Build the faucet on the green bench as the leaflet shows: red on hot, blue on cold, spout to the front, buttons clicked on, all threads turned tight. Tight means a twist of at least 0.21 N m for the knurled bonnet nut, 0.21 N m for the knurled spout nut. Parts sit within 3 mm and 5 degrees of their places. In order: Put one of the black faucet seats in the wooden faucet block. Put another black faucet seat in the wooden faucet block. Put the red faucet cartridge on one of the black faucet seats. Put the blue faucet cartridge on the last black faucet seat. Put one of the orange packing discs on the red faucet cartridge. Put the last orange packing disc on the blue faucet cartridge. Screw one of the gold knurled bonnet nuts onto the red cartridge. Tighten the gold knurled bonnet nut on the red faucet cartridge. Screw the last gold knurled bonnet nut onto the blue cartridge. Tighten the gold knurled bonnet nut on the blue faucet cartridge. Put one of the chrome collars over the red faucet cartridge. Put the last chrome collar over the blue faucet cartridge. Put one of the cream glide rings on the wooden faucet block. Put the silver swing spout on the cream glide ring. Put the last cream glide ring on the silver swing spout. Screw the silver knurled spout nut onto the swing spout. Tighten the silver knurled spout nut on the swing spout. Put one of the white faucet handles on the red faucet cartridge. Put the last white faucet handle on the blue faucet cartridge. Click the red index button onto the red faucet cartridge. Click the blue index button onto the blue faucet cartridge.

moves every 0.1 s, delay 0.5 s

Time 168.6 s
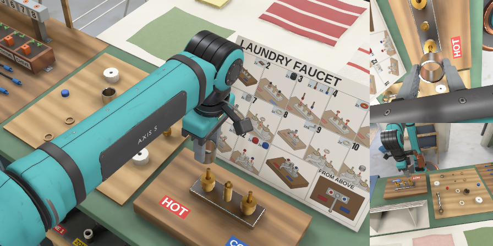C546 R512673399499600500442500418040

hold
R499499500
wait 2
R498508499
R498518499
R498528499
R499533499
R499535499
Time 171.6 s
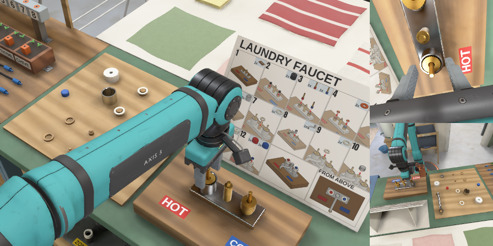C546 R512690399500600500442500418051

R453503558
R453505557
R453506558
R452506558
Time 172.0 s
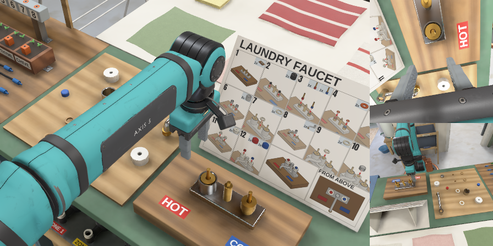C546 R503679411500600499442500418053

R452506558
R453506557
R453506557
R454507558
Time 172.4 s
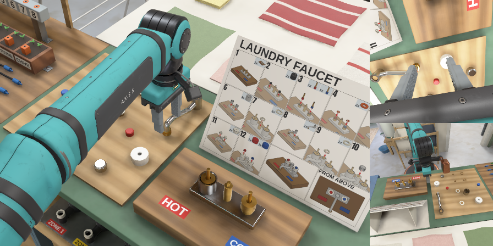C546 R488680430500600499442500418053

R453508558
R454511558
R455516555
R460524550
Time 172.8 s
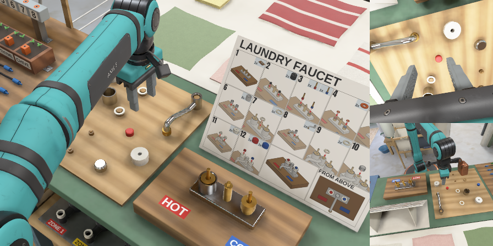C546 R473682449500600499442499418053

R466531541
R477532528
R488527515
R495517505
